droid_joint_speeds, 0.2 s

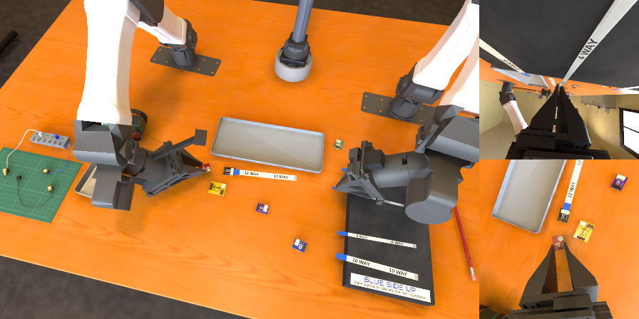R joints 10 40 83 73 63 60, 385 -127 29, -32 40 -86, 80 60 -1, 19. L joints 5 5 124 43 42 -80, 346 178 40, 3 -75 -66, 100 3 1, 4. Camera 651 56 620, -46 -15 -87, -30 95 -1

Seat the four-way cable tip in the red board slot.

[-0.01, 0.03, -0.42, -0.04, -0.18, 0.78, 0.80, 0.43, 0.22, -0.31, -0.47, 0.08, 0.75, 1.00]
